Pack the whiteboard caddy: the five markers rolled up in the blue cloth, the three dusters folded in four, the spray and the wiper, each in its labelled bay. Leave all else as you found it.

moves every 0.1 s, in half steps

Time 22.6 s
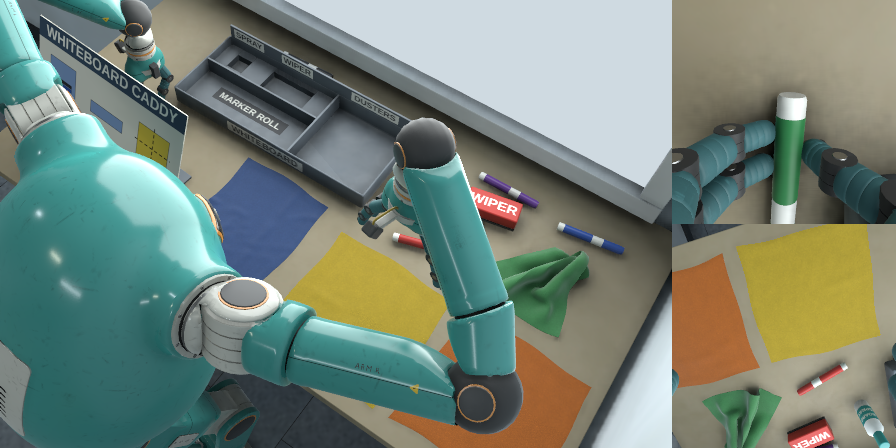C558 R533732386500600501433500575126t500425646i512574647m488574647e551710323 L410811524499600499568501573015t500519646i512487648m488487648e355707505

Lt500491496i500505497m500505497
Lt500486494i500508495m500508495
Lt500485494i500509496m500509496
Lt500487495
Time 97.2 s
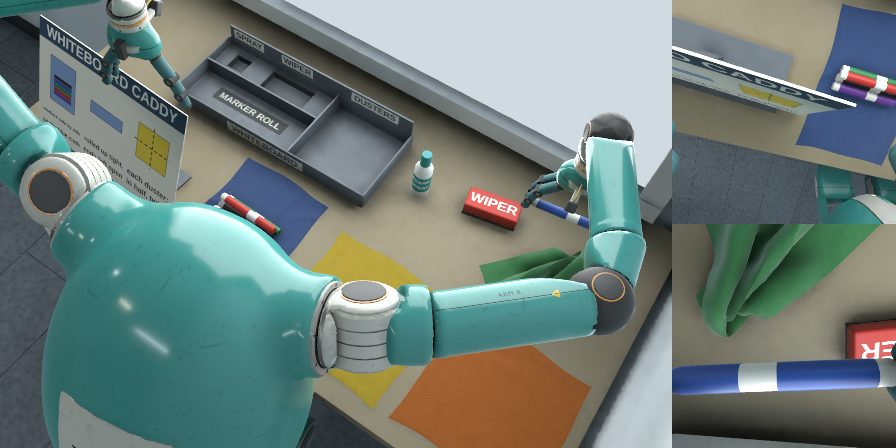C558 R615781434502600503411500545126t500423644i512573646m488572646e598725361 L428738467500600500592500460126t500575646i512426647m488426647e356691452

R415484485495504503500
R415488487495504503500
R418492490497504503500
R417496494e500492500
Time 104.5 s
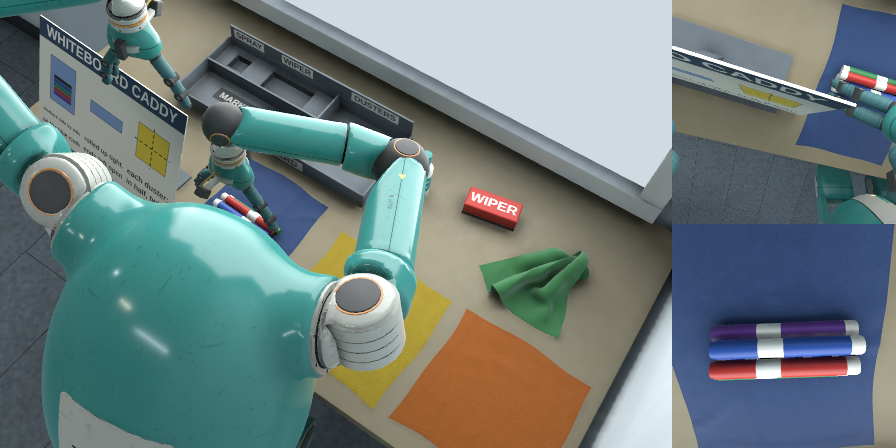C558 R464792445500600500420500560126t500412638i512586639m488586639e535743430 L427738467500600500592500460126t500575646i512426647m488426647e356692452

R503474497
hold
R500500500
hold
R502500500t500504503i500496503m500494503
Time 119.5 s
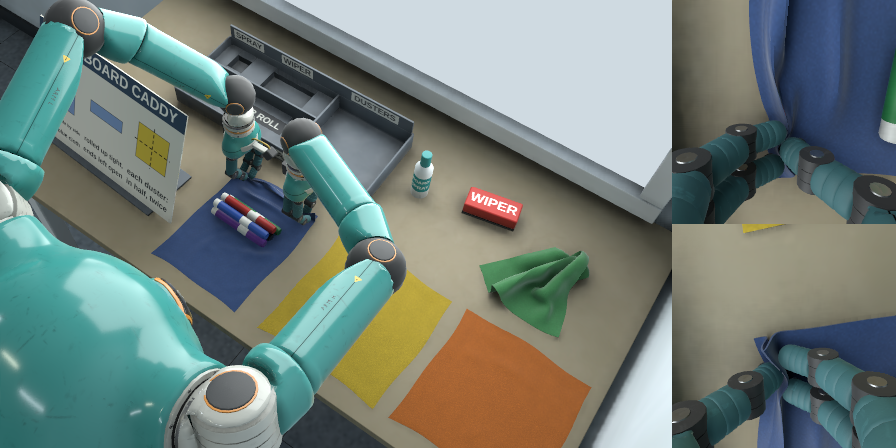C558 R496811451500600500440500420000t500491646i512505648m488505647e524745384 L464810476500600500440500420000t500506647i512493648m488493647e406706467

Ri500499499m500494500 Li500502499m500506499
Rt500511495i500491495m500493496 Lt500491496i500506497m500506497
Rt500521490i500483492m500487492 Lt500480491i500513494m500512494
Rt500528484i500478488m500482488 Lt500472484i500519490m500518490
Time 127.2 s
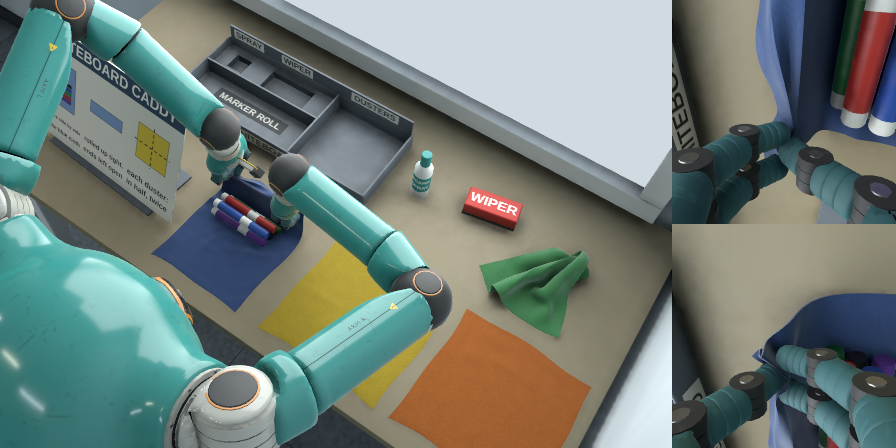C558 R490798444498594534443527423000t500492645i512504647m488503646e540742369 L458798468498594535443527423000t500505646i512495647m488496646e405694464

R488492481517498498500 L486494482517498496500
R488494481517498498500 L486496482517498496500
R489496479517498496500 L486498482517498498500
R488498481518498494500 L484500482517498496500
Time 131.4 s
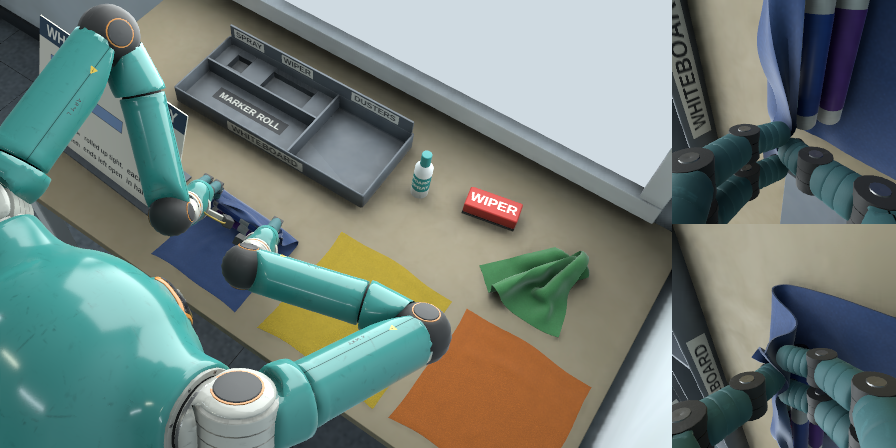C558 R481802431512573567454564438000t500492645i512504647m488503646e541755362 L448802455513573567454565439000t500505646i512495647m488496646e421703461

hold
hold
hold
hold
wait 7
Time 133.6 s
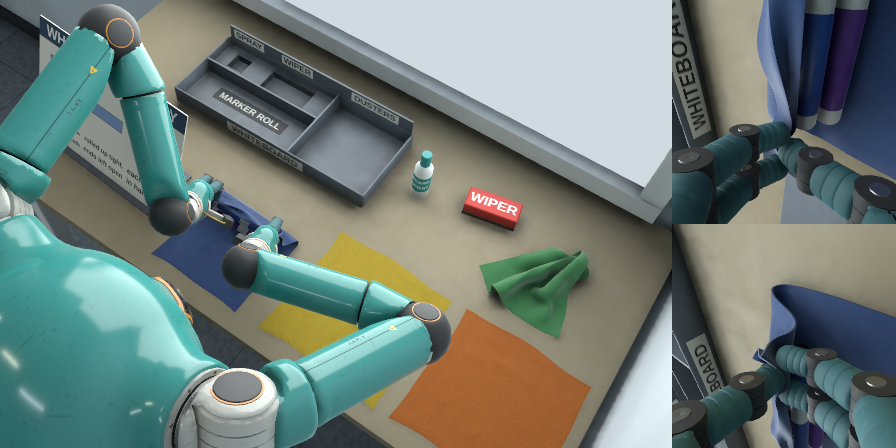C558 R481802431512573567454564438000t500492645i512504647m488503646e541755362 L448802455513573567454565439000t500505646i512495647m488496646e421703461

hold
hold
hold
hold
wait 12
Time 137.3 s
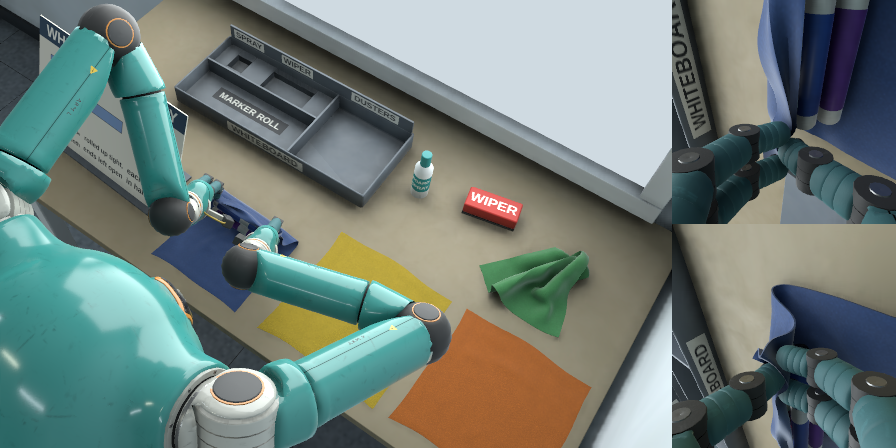C558 R481802431512573568454565439000t500492645i512504647m488503646e541755362 L448801455513573568454565439000t500505646i512495647m488496646e421703461

R496504493507500496500 L493506494507500498500
R494506490507500496500 L491506494507498496500
R496504493507500496500 L493506494507500496500
L494506499504500499500
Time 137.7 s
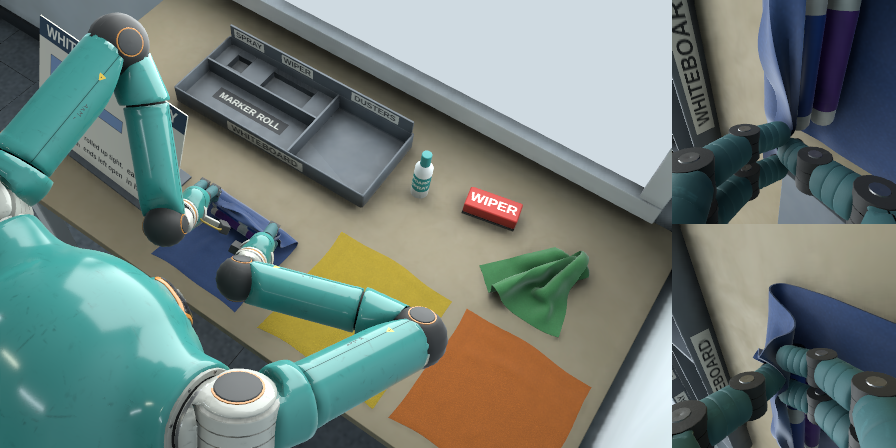C558 R480803429514568571457569442000t500492645i512504647m488503646e540758361 L447802454516569571457570443000t500505646i512495647m488496646e423707460

hold
L498502501
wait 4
Rt500520488i500484491m500487492 Lt500479487i500515492m500514492
Rt500506496i500498497m500499498 Lt500495495i500502497m500502497
Rt500493500i500510500m500510500 Lt500509499i500491500m500491500
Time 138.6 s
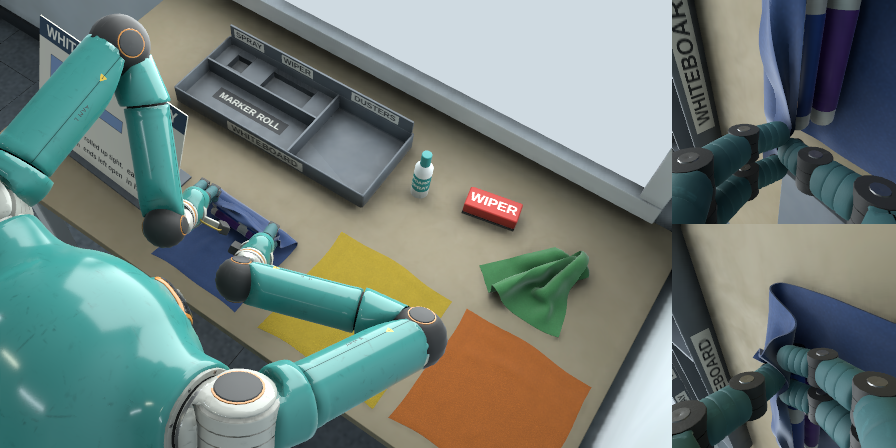C558 R480803429514568572457569442000t500492645i512505646m488504646e540758361 L447802454516568571457570443000t500505646i512495646m488495646e424707460

Rt500490501i500512500m500512501 Lt500512500i500489500m500489500
Rt500489501i500512501m500512501 Lt500513501i500488501m500489501
Rt500495501i500506501m500506501 Lt500506501i500494501m500494501
Rm500502500 Li500498500
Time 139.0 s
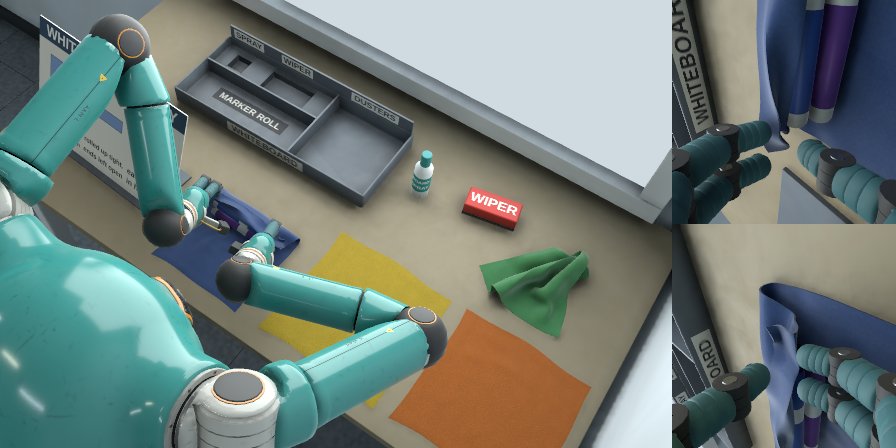C558 R480803429514568571457569442017t500482645i512516647m488516647e540758361 L447803454515568571457569442017t500518645i512484646m488484646e424707460

hold
Ri500499500
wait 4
R500502500 L498502500
hold
R502502500
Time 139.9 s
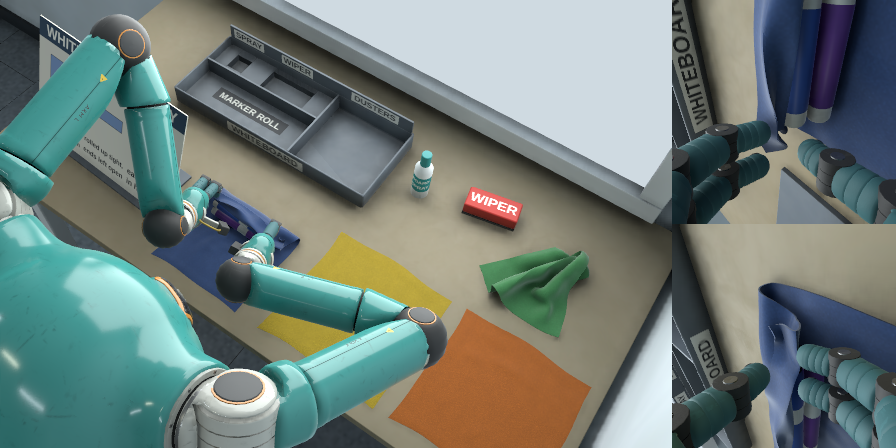C558 R480803429514568571457569442016t500483646i512516647m488516647e540758361 L447803454515569571457569442017t500517646i512484646m488484647e424708460

R502500500500500498500
R500500500
hold
hold
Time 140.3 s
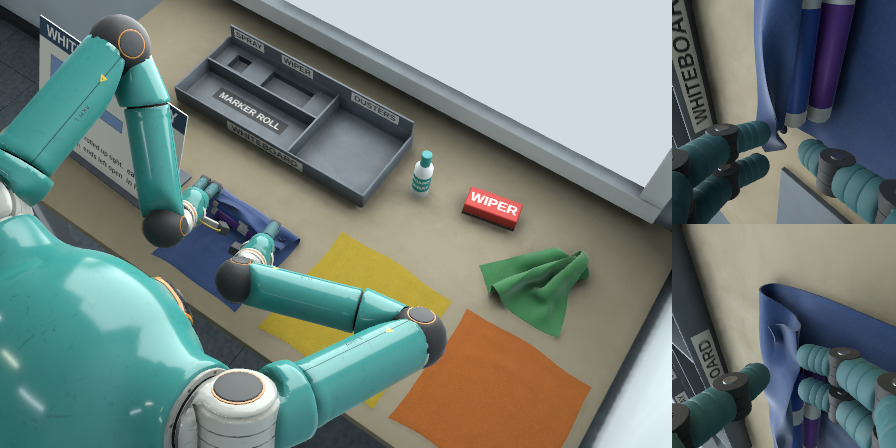C558 R480803429515568572457570442016t500483646i512516647m488516647e540758361 L447803454515569571457569442017t500517646i512484646m488484647e424708460

R500502500 L499502498
R499504498 L497504497
R495506495 L497504495
R494506492 L496506493
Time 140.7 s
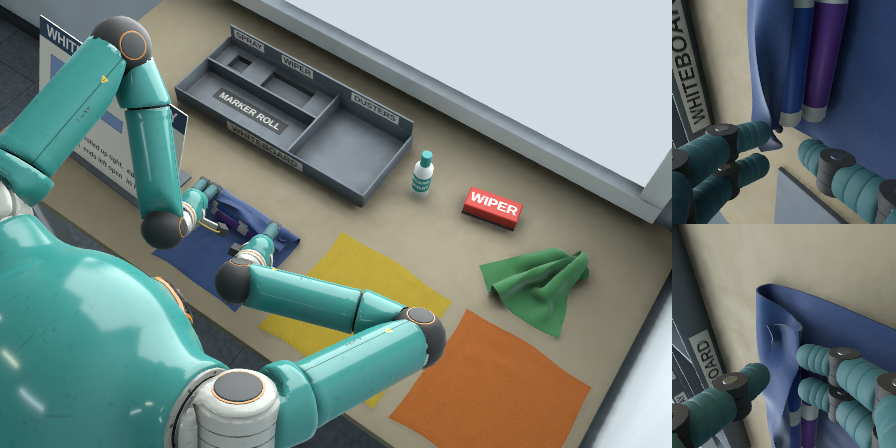C558 R479804429515568572457570443016t500483646i512516647m488516647e539759361 L446804453515569571457569442017t500517646i512484646m488484647e424709460

R494506490 L494506492
R492504490 L492504492
R492502490498500501500 L492502490
R492502490 L492502490498500501500
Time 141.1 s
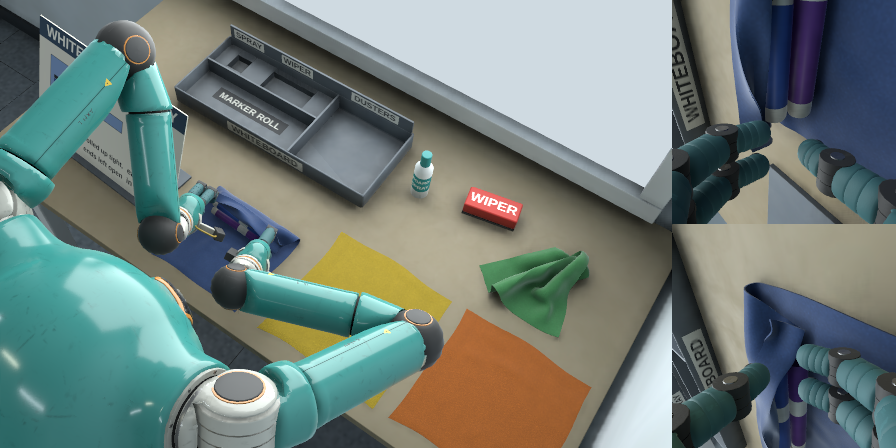C558 R478805427515569571457569442016t500483646i512516647m488516647e539760361 L445805451515569571457569442017t500517646i512484646m488484647e425711460

R492502490497500503500 L493502488495500503500
R492502490495500503500 L493500488495500505500
R491500487495500503500 L493500488
R491498487495500503500 L493500488497500503500
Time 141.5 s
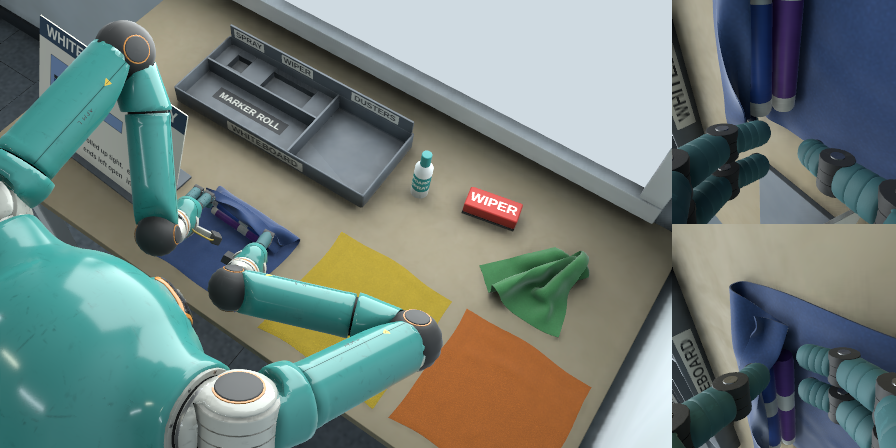C558 R476805424513571569455567440016t500483646i512516647m488516647e538761361 L443805449513571569455566440017t500517646i512484646m488484647e425711460

R492500490495500503500 L493500488495500503500
R494500492 L494500490
R497500497500500502500
hold
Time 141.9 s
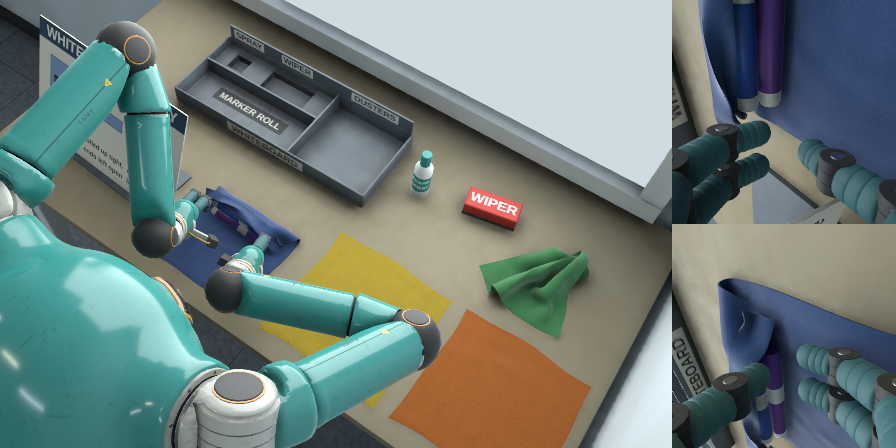C558 R474805422512573568454564439016t500483646i512516647m488516647e538761361 L442805447512573568454565439017t500517646i512484646m488484647e426711460

hold
hold
R500490502495500505500t500492500i500508500m500508500 L502490500493500502500t500508500i500492500m500492500
R499478504489500510500t500488500i500512500m500512500 L504478501486502505500t500512500i500488500m500488500
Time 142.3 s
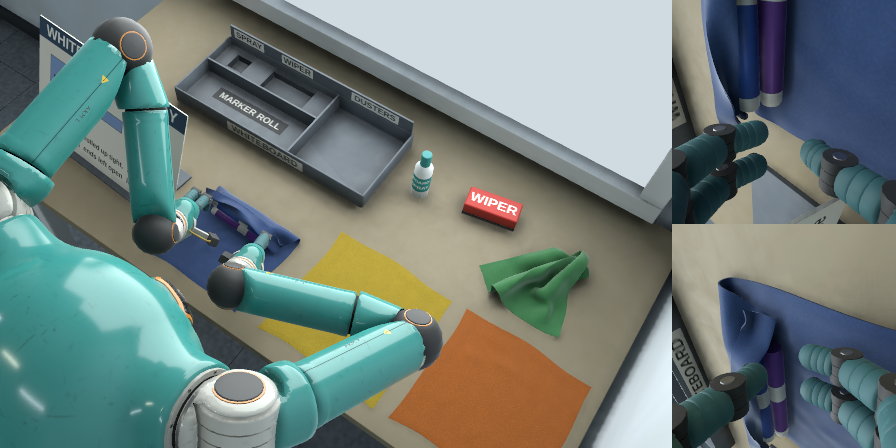C558 R475803423510575566453561437024t500479646i512519647m488520647e538760361 L442803447512575565453562437024t500521646i512480646m488480647e424709460

R498466508484498515500 L505466503480504507500m500490500
R497462512481496520500 L507462504473506510500
R498462516478496523500 L511464505471506509500
R498472518478498523500 L513472505471504509500
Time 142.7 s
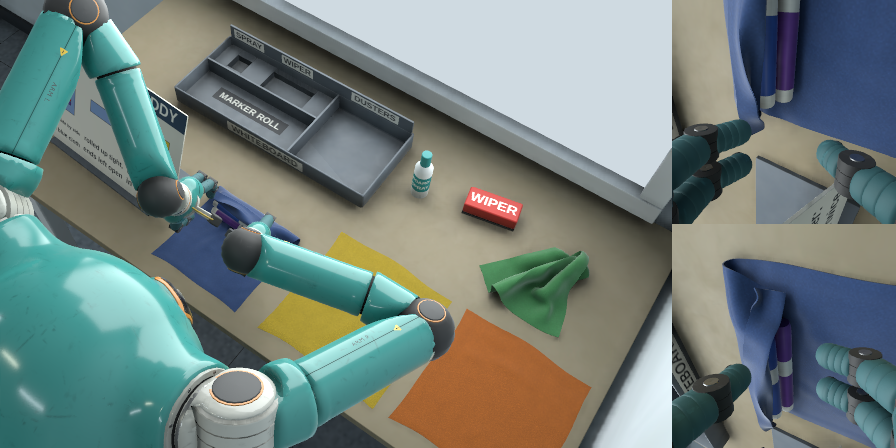C558 R474796425496584554446544428040t500471646i512528647m488528647e542752362 L444796447509587549447545428040t500529646i512472646m488472647e410695463

R499484522478498521500 L517480508470504511500
R500492527478498523500 L522488512470504511500e459468498
R505496536478498523500 L529496517472504512500
R511500546478498521500 L537498524472502512500
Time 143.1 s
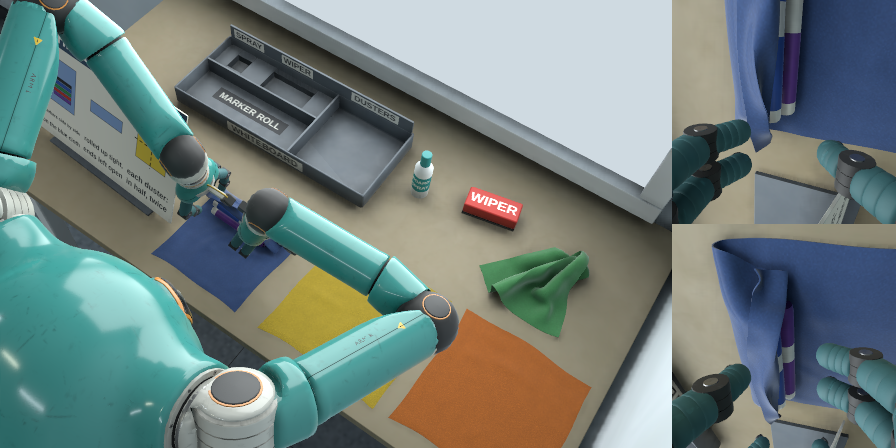C558 R474794432481590539441521422040t500471646i512528647m488528647e543748363 L449794450501596528442524422040t500529646i512472646m488472647e402689462

R511500548478500521500 L542498529472500514500
R510500542480500522500 L538500528472502514500
R508502527484500517500 L528502519477502511500
R503504513489500512500 L516502510482502508500
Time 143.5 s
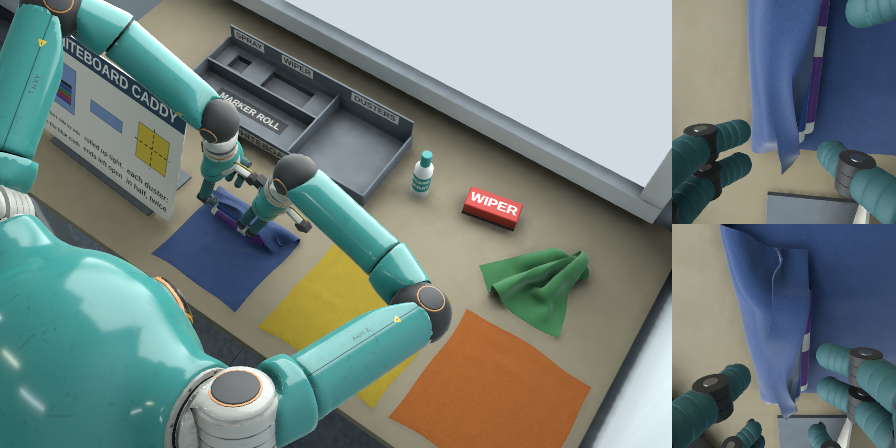C558 R476794440468591526440502420040t500471646i512528647m488528647e540748367 L457794455493599509440503420040t500529646i512472646m488472647e402692464

R501510504 L507508504488500505500
R500520500 L501516502
R500528498 L500524500
R500530498 L498530500
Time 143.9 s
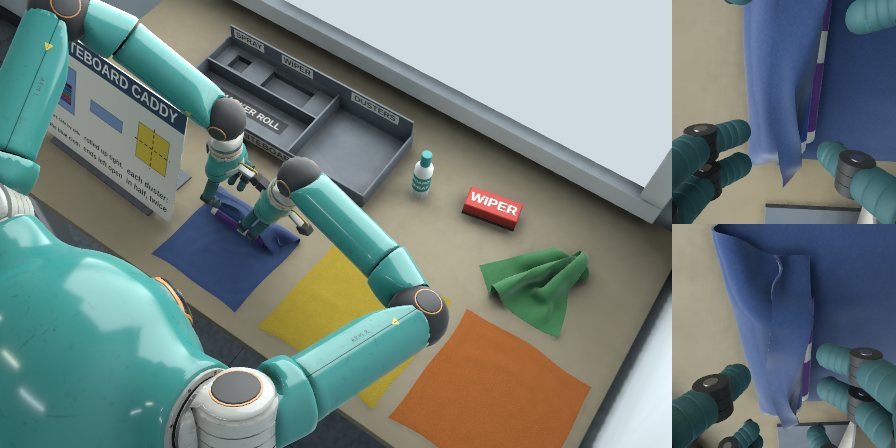C558 R476799440466591525440500420040t500471646i512528647m488528647e539750367 L457798455491599506440499420040t500529646i512472646m488472647e404695465

R500526500 L498526500e510508500
R500520500 L500518500
R500512500 L500510500
hold
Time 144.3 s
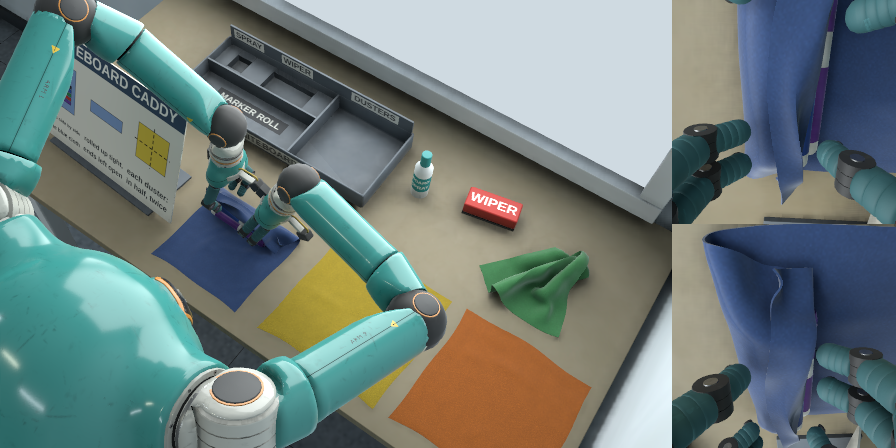C558 R476803440466591526440500420040t500471646i512528647m488528647e539753366 L457802455491599506440499420040t500529646i512472646m488472647e406697465

L500500500
hold
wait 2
R499500498 L499500498
R498500493 L495502495
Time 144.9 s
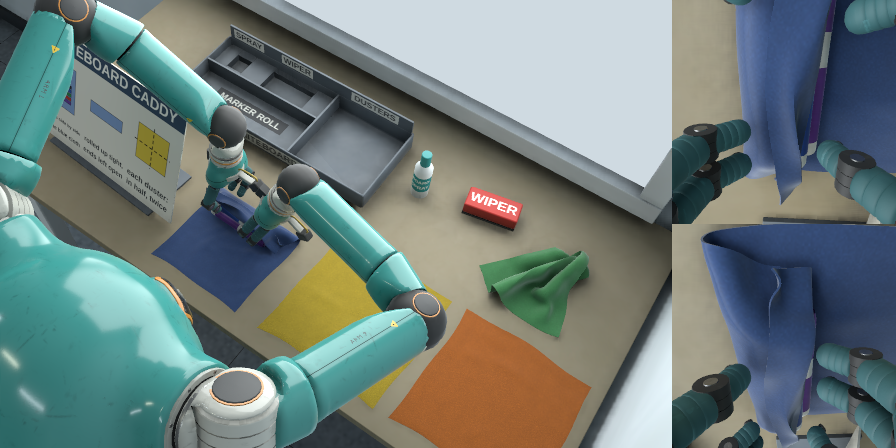C558 R475803439466591526440500420040t500471646i512528647m488528647e539753366 L457802454491599506440500420040t500529646i512472646m488472647e406697465

R496500491 L492502492
R495500488 L490500489
R493500488 L490500489
R493500488 L490502489
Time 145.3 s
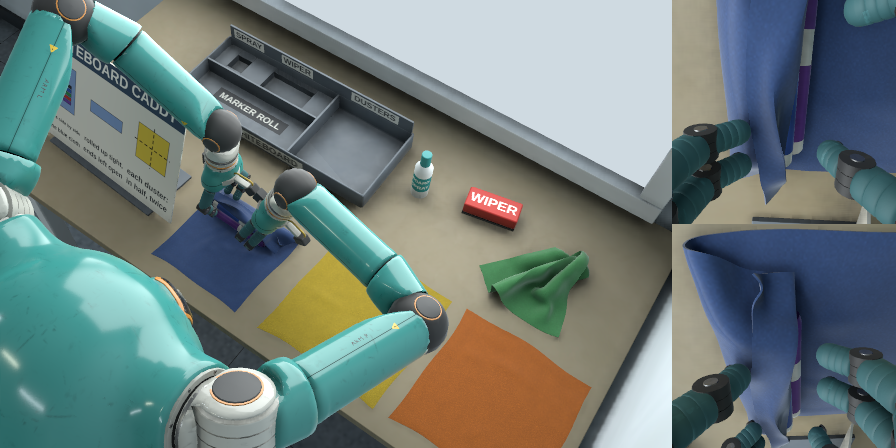C558 R474803437467591526440500420040t500471646i512528647m488528647e540753365 L455802452491599506440500420040t500529646i512472646m488472647e405697465

R493500488 L490502489502500499500
R491500487502498499500 L491500487
R490500489 L491500487502500499500
R490500489502500499500 L491500487
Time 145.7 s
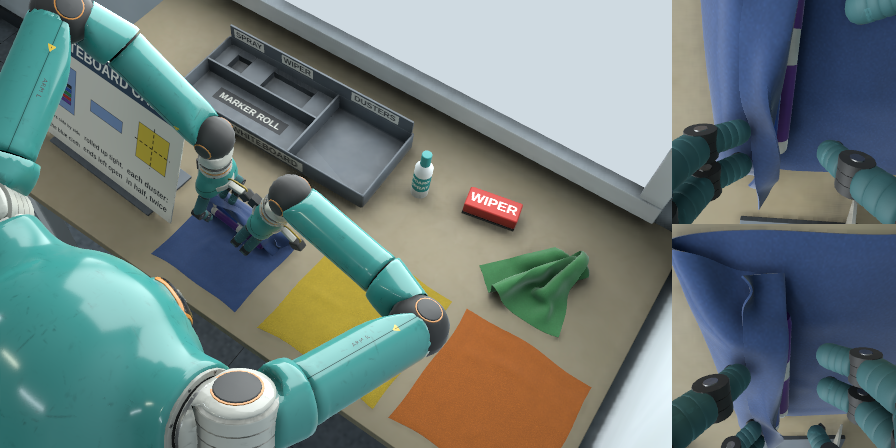C558 R472803434467591527440502420040t500471646i512528647m488528647e540753364 L453802450492599508440502420040t500529646i512472646m488472647e404696465

R492500490 L493500488503500497500
R493500488502500499500 L492500490
R493504488505500497500 L490502489505500497500
R492506490505500495500t500501499e503496497 L491506487507500496500
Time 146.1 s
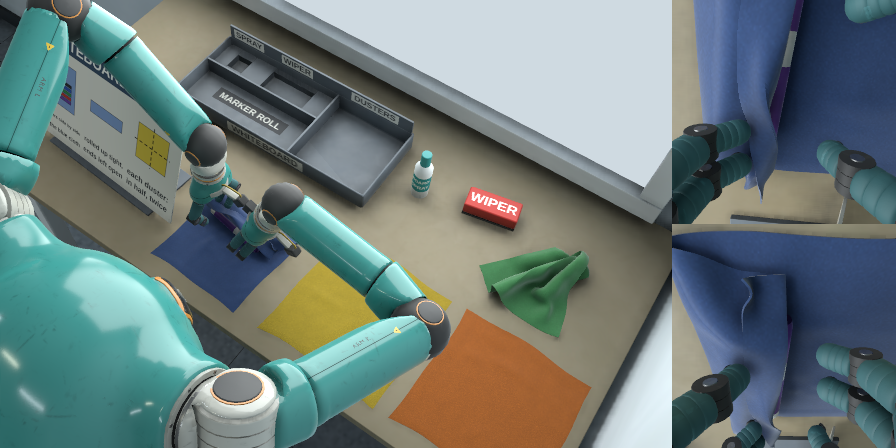C558 R471803432469590529440505420041t500470646i512528647m488528647e540754363 L451803447495599511440506420040t500529646i512472646m488472647e404695465

R492506490506500493500 L491508487508500494500
R492506490508500494500 L492508490508500494500
R492510490507500496500 L492510492505500495500e509500496
R494512492507500498500 L494512492505500497500
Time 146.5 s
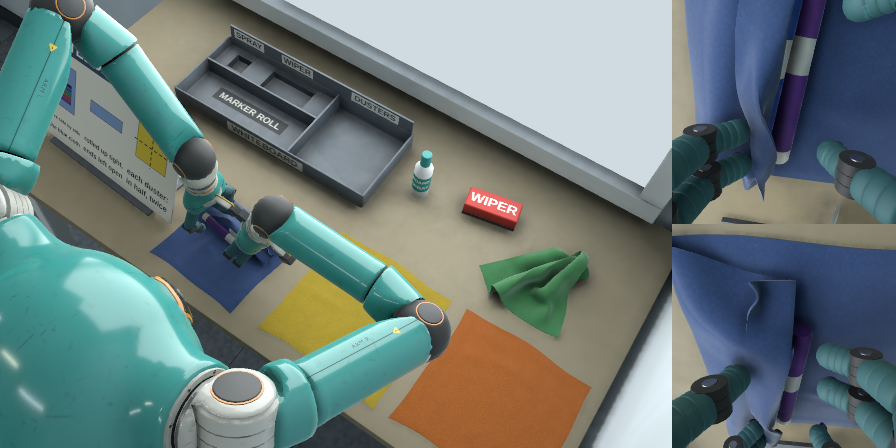C558 R469805430473590534441512421040t500471645i512528647m488528647e541754362 L449805445499599516441513420040t500529646i512472646m488472647e405695464

R494512492505500497500t500501500 L494512492505500497500
R493510494505500497500 L494514492505500497500
R493510494505500497500t500500501 L496514493503500497500
R494510492 L496512493
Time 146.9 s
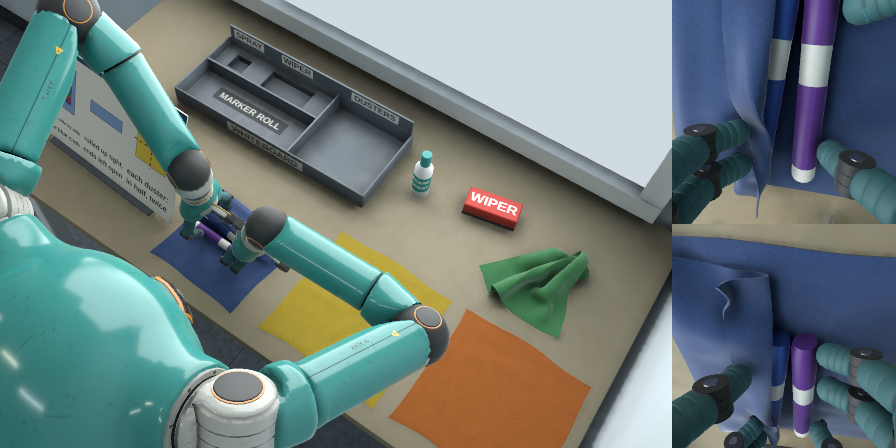C558 R468807428475589537441516421040t500471645i512528647m488528647e540756361 L448808444501598519441516421040t500529646i512472646m488472647e407697464

R494506490502500499500 L494508492502500499500
R492504490 L492506492
R494502490 L494504492
R496502493 L496502493i500500501
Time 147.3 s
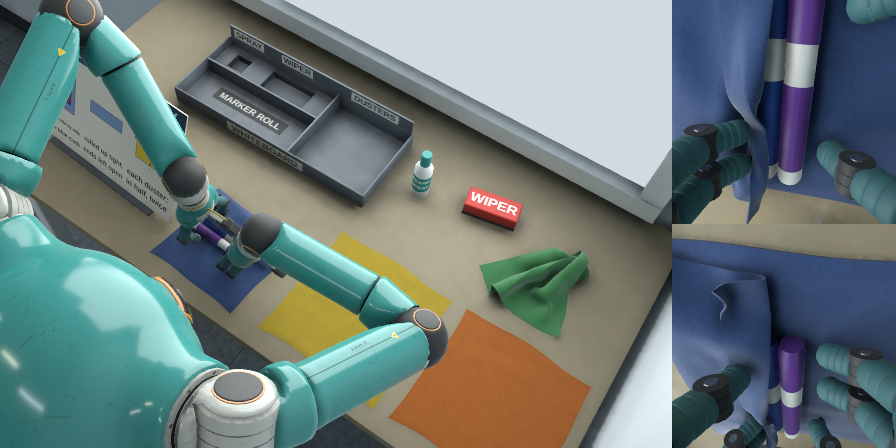C558 R466808426475589538441518421040t500471646i512528647m488528647e540758361 L447808442502598520441517421040t500529646i512472646m488472647e407698465

Rt500500499
hold
hold
hold
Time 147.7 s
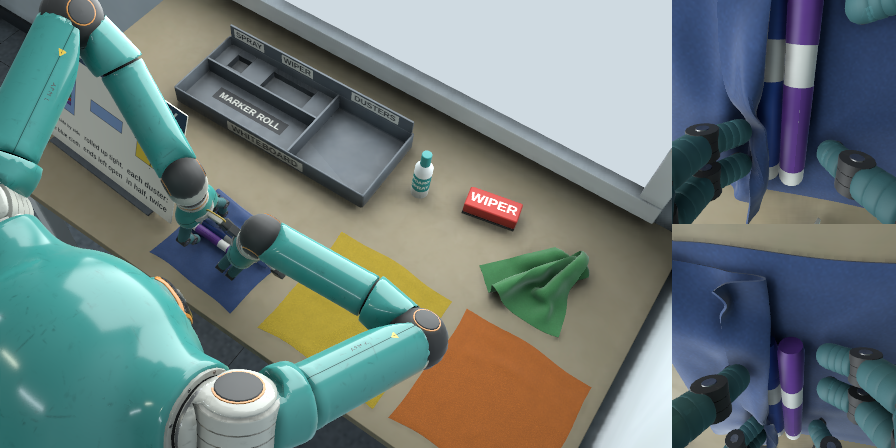C558 R466808426475589538441518421041t500470645i512528647m488528647e540758361 L447809441502598520441517421040t500529646i512472647m488472647e407698465

R500500500t500501500
L500500502t500499500i500501500m500501500
R500496500499500498500 L497498503500500502500t500495499i500504499m500504499
R502492500497500497500 L497498505499500504500t500497500i500502500m500503500
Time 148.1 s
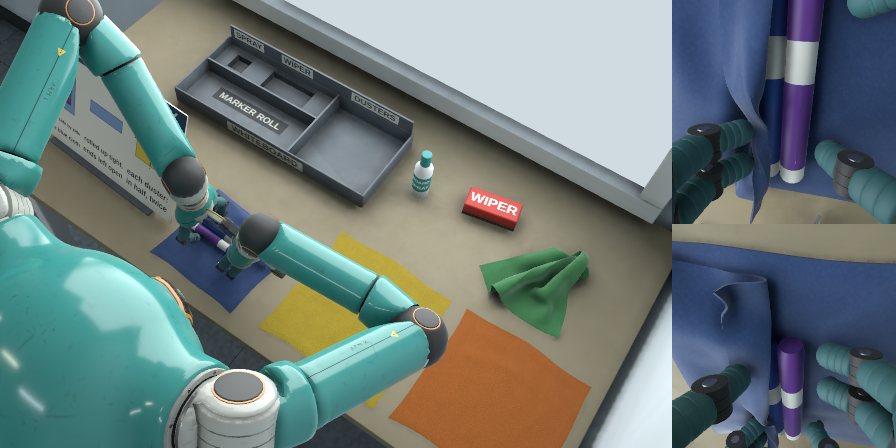C558 R466807426476590537441517421040t500471645i512528647m488528647e540757361 L446808442501598520441517421035t500527645i512474646m488474646e407698465

R504486501493500496500 L496496507501500506500t500494499i500505499m500505499
R506482501491502496500 L494496509501500506500t500500501i500500501m500501500e496502501
R506480501493502496500 L491496510501498506500t500501500m500499500e488510505
R506484499493502496500 L491498510500498508500i500499500e490510506
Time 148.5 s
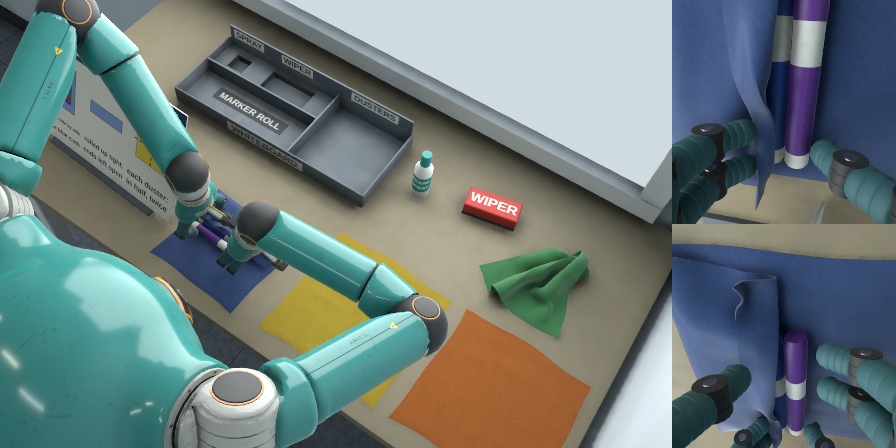C558 R467804426479592532441515421040t500471645i512528647m488528647e539754364 L445807444496598520441514421033t500526646i512475647m488476646e406698465

R511486499493502496500 L491500510500500508500
R513486499493500496500 L491500510502500507500
R513488497492500498500 L489500510502500507500
R513488497494500499500 L489498510501500506500
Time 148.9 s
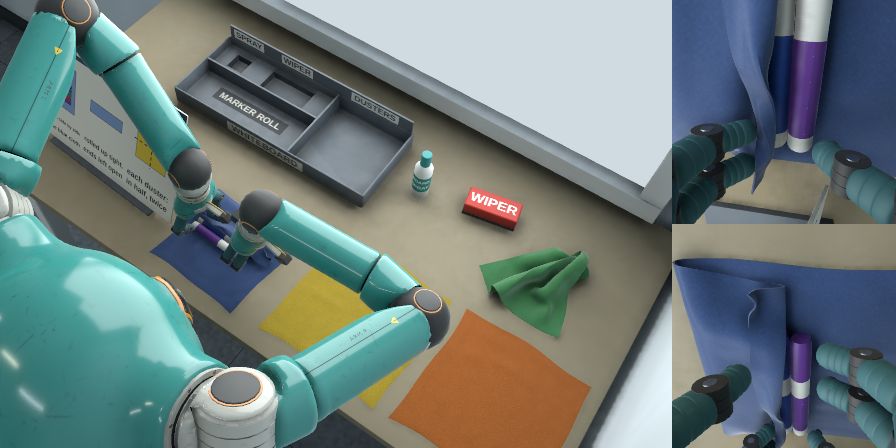C558 R470801425481594528441511420040t500471645i512528647m488528647e540750366 L442807446491597521440511421034t500526645i512475646m488475646e405698465

R516490496494500499500 L489500510501498506500
R516492496494502499500 L490500508501498506500
R514494495494502499500 L492500506501500506500
R511496497 L494500507
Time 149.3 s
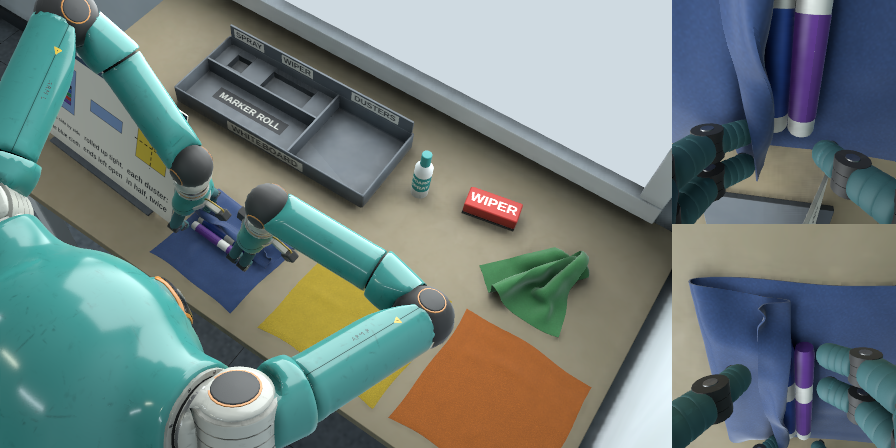C558 R473799424482595524440509420040t500471645i512528647m488528647e541748365 L440807448486597521440509420034t500526645i512475646m488475646e405698465

R507498498498500500500
hold
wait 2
L502500500t500495500i500504500m500504500
L503500503
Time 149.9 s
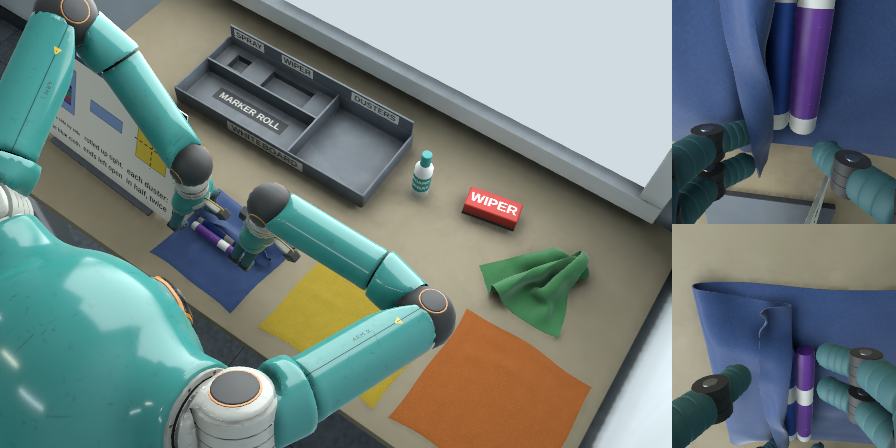C558 R474799424483596523440509420040t500471645i512528647m488528647e541747365 L440807448486597521440509420032t500525645i512476646m488476646e405698465

L503500505i500504500m500505500
L501500504t500495500i500504500m500504500
L501500504i500504500m500504500
L503500503t500495500i500504500m500504500
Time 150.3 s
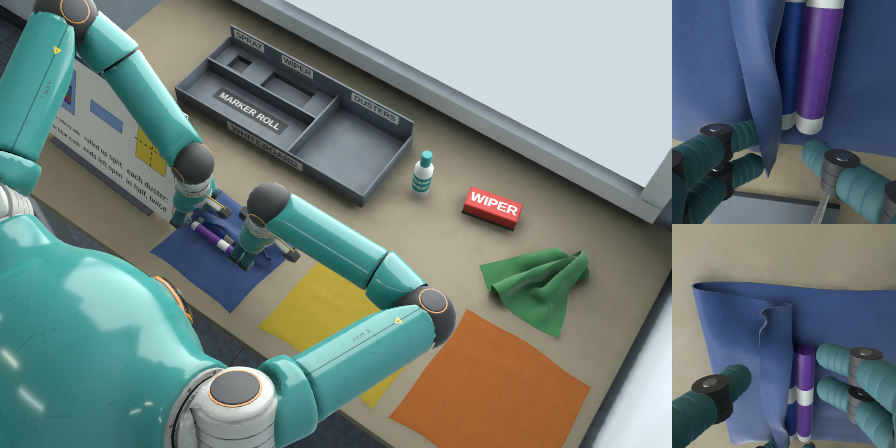C558 R474799424483596523440509420040t500471645i512528647m488528647e541747365 L441807449486597521440509420021t500519645i512481646m488481646e405698465

L503500503t500495500i500504500m500504500
L503500505t500496500i500504500m500504500
L503500505t500496500i500504500m500504500
L503500505t500496500i500504500m500505500
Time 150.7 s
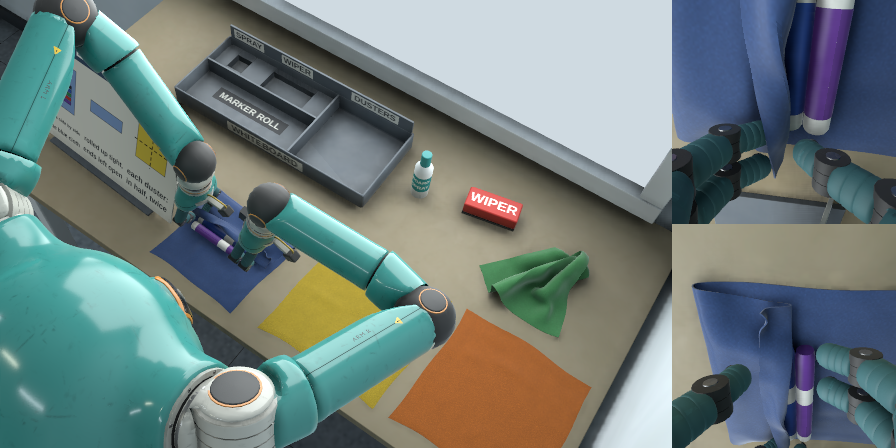C558 R474799424483596523440509420040t500471645i512528647m488528647e541747365 L441807450486597521440509420011t500514645i512486646m488485646e405698465

L503500503t500496500i500504500m500505500
L503500503t500496500i500505500m500505500
Lt500496500i500505500m500505500
Lt500496500i500505500m500505500
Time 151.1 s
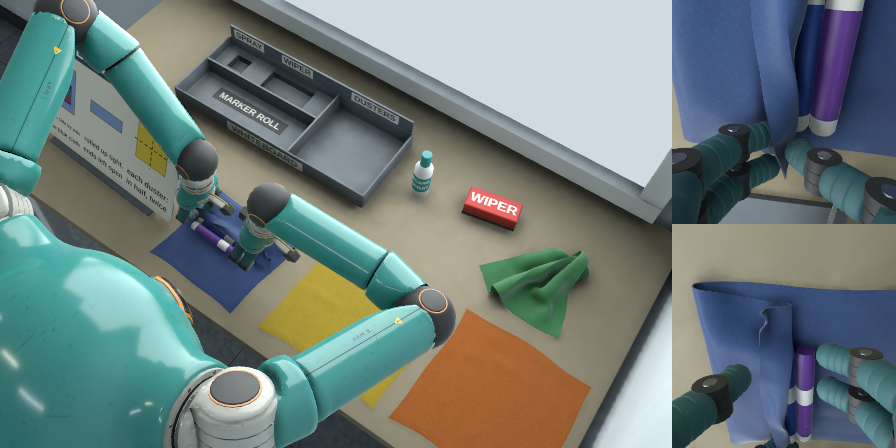C558 R474799424483596523440509420040t500471645i512528647m488528647e541747365 L442807451486597521440509420001t500509645i512491647m488491647e405698465

Lt500496500i500505500m500505500
Lt500495500i500505500m500505500
Lt500495500i500506500m500505500
Lt500496499i500507499m500506499
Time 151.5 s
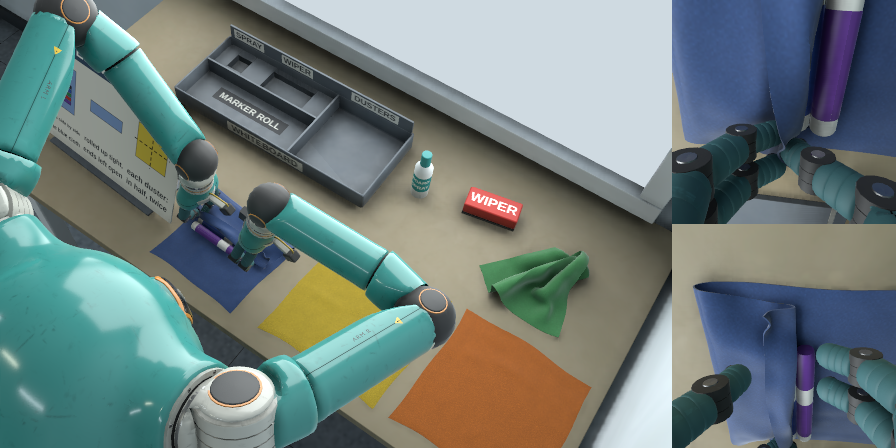C558 R474799424483596523440509420040t500471645i512528647m488528647e541747365 L442807451486597521440509420000t500507647i512493648m488494648e405698465

Lt500492496i500507497m500507497
Lt500481490i500515492m500515492
Lt500473484i500522488m500521489
Lt500471482i500524487m500522488
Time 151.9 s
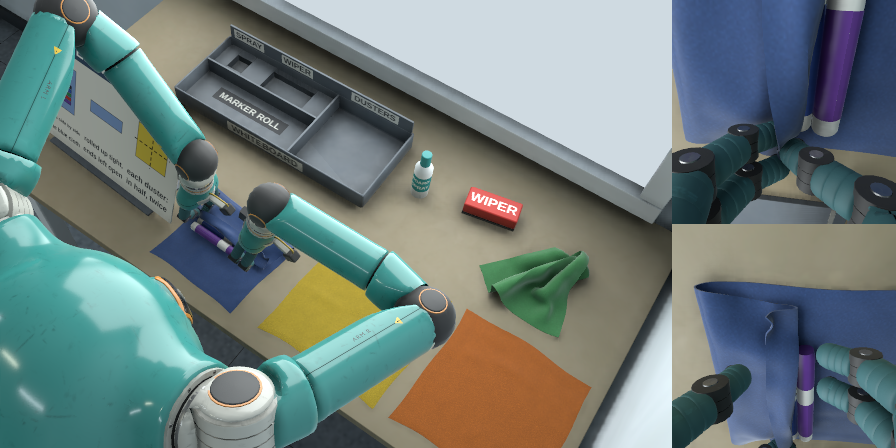C558 R474799424483596523440509420040t500471645i512528647m488528647e541747365 L442807451486597521440509420000t500505646i512494648m488497647e405698465

L500498500500500502500t500473483
L501496502
L503490503499500504500
L505486505499500506500
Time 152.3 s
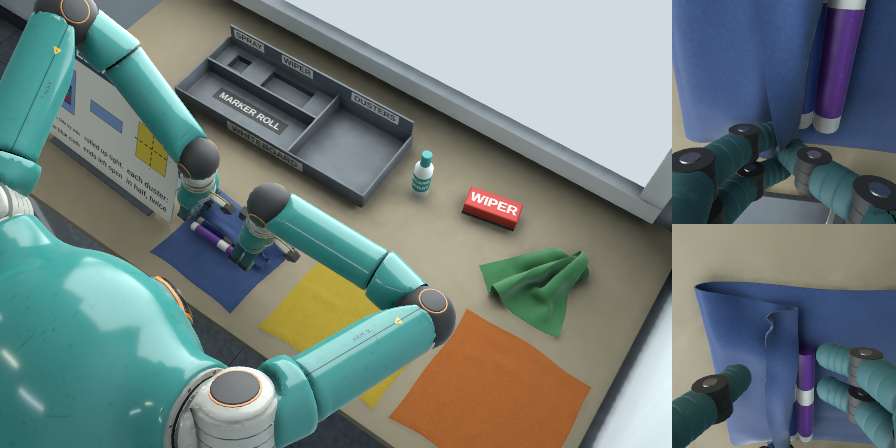C558 R474799424483596523440509420040t500471645i512528647m488528647e541747365 L442806451484597521440507420000t500504646i512495648m488498646e405698465

L507482506499500506500
L505482503498500508500
L505482503498500508500
L505482503498500508500
